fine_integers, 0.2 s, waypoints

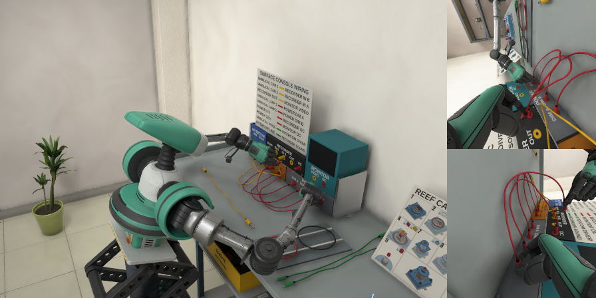R 677 -206 42, 71 0 -70, -1 100 -1, 0, tips 15 38 123, 16 61 125, 7 45 63, -10 43 56, -22 42 51. L 614 3 152, 86 -11 -50, 13 99 0, 2, tips 13 -35 124, 16 -58 126, 7 -45 63, -10 -43 56, -22 -42 51. Base. Camera -316 -1226 948, 43 79 -43, 88 -48 0
67743,-20623,4151,-212,23508,-47,2,1520,3806,12311,1628,6103,12505,672,4514,6285,-977,4343,5607,-2212,4160,5092,61366,292,15241,1357,20894,-803,166,1316,-3490,12427,1615,-5793,12613,656,-4518,6252,-1012,-4332,5568,-2189,-4173,5100,0,0,0

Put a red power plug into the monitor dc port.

67919,-20631,4106,-169,23473,-82,108,1501,3727,12313,1597,6149,12489,669,4521,6285,-984,4357,5593,-2157,4162,5174,61480,286,15166,1359,20908,-803,0,1511,-4522,12117,1733,-4751,12326,653,-4522,6247,-1025,-4362,5548,-2136,-4131,5166,17,-1,3
